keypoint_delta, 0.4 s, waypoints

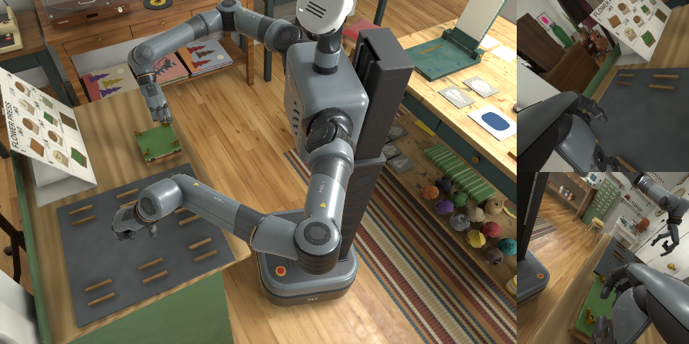R -335 960 1005, 2 100 -7, 41 -7 -91, 13, tips 18 26 107, 26 67 109, 6 44 75, -13 40 67. L -317 895 508, 1 100 1, 100 -1 -10, 37, tips 17 -10 123, 27 -82 125, 6 -44 75, -13 -41 67. Base. Camera 1046, 0 78 62, 100 0 0

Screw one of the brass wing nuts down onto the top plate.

R500481500498501504502500496t500499501i500501501m500500499r500500500 L500500500496500500505500499t500499501i500500500m500500500r500500500 B500500500
